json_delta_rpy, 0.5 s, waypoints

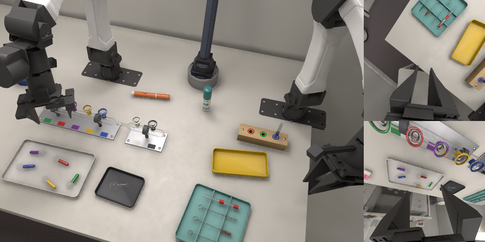R 345 -314 123, 37 16 -92, -55 83 -8, 75. L 354 329 120, 33 -25 -91, -88 -44 -19, 28. Camera 715 130 776, -56 -16 -81, -27 96 0

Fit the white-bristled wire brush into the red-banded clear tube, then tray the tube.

{"right": {"position": {"x": 8.0, "y": 28.3, "z": 14.6}, "rotation": {"roll": 0.9, "pitch": -0.3, "yaw": 6.1}}, "left": {"position": {"x": 16.1, "y": -20.4, "z": 27.0}, "rotation": {"roll": 9.7, "pitch": -2.7, "yaw": -29.1}}}
